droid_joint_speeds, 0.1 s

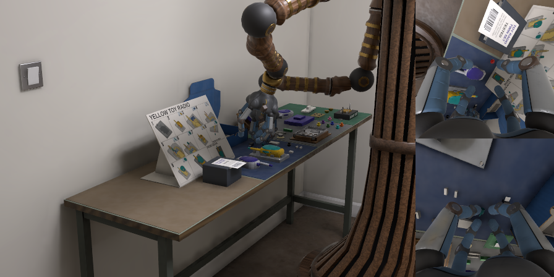R joints -26 4 -5 90 -4 -91 56, 530 -3 25, 9 -4 -99, 90 -43 10, 31, tips 0 -25 179, 25 0 178, 0 26 179, -25 0 179. L joints 79 79 -147 136 14 -69 -20, 391 353 168, 33 12 -94, 22 96 20, 80, tips 0 50 179, 50 0 179, 0 -50 179, -50 0 179. Torso joints 565. Base. Camera -689 2228 783, 54 -79 -28, -83 -56 -1

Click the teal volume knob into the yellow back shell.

[0.01, 0.00, 0.01, 0.03, 0.00, -0.04, -0.02, 0.84, 0.000, 0.000, 0.000, 0.000, 0.000, 0.000, 0.000, 0.000, 0.000, 0.000, 0.000, 0.000, 0.00, 0.00, 0.00, 0.00, 0.00, 0.00, 0.00, 0.59, 0.000, 0.000, 0.000, 0.000, 0.000, 0.000, 0.000, 0.000, 0.000, 0.000, 0.000, 0.000, 0.000, 0.000, 0.000, 0.00]
